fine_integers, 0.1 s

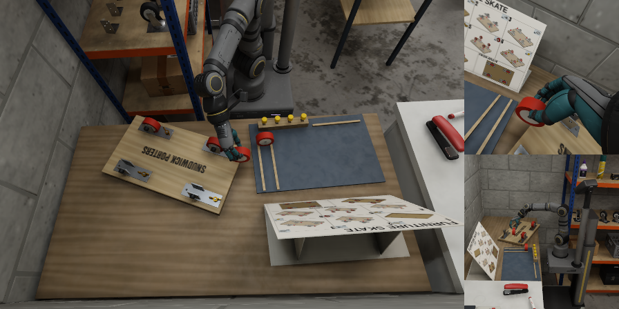R 478 -48 172, 4 38 -92, 99 -10 0, 19, tips 13 22 104, 21 53 106, 6 53 105. Base. Camera 842 -33 890, -44 -4 -90, 1 100 -5
47791,-4797,17165,-21158,-19064,-4166,1857,1279,2191,10441,2063,5270,10555,570,5345,10513,0,0,0

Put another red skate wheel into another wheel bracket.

51970,-12318,17253,-22486,-17741,-4433,409,1486,4172,9778,1867,4207,10182,534,4469,10203,1,6,1
